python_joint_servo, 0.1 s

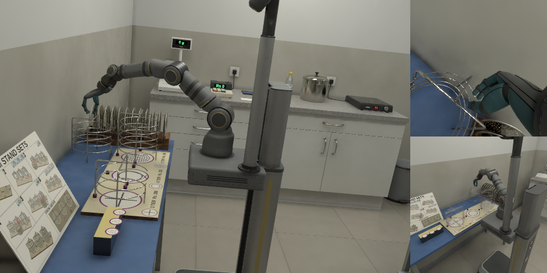R joints 13 46 -18 60 35 43 -37, 644 -194 1027, 0 0 -100, 100 -6 0, 15, tips 13 26 105, 18 53 106, 4 53 105. Torso joints 583. Base. Camera 206 1657 1511, -5 -96 -29, -99 2 10
arm.servo_j([0.225, 0.809, -0.313, 1.048, 0.615, 0.759, -0.653])
arm.gripper.move(0.015)
arm.move_thumb(0.013, 0.026, 0.105)
arm.move_index(0.018, 0.053, 0.106)
arm.move_middle(0.004, 0.053, 0.105)
torso.move(0.583)
base.move(0.000, 0.000, 0.000)

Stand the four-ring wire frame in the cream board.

arm.servo_j([0.189, 0.739, -0.312, 1.164, 0.609, 0.710, -0.659])
